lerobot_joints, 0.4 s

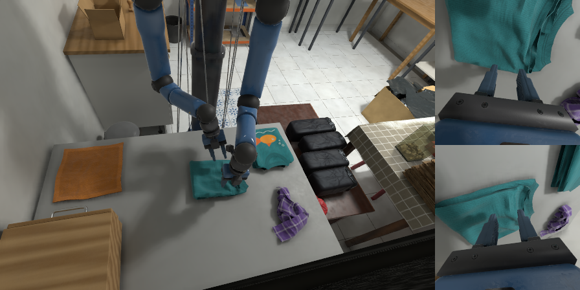R joints -43 -1 109 3 -83 34, 390 92 91, 27 33 -90, -20 94 29, 40. L joints -7 15 93 6 -107 18, 518 134 92, 0 -11 -99, -16 98 -10, 40. Torso joints 710. Base. Camera 919 18 900, -59 6 -81, -3 99 10
{"right_j1.pos": -43.2, "right_j2.pos": -1.2, "right_j3.pos": 109.2, "right_j4.pos": 3.3, "right_j5.pos": -82.9, "right_j6.pos": 34.5, "right_grip.pos": 42, "left_j1.pos": -7.4, "left_j2.pos": 14.8, "left_j3.pos": 92.9, "left_j4.pos": 6.3, "left_j5.pos": -106.8, "left_j6.pos": 18.3, "left_grip.pos": 42, "t1.pos": 710.1, "forward.pos": 0.0, "left.pos": 0.0, "turn_left.pos": 0.0}

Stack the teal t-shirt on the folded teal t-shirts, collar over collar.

{"right_j1.pos": -35.5, "right_j2.pos": -3.3, "right_j3.pos": 112.2, "right_j4.pos": 6.0, "right_j5.pos": -88.5, "right_j6.pos": 26.6, "right_grip.pos": 42, "left_j1.pos": -15.0, "left_j2.pos": 20.1, "left_j3.pos": 84.9, "left_j4.pos": 3.8, "left_j5.pos": -107.3, "left_j6.pos": 26.0, "left_grip.pos": 47, "t1.pos": 710.1, "forward.pos": -0.1, "left.pos": 0.2, "turn_left.pos": 0.0}
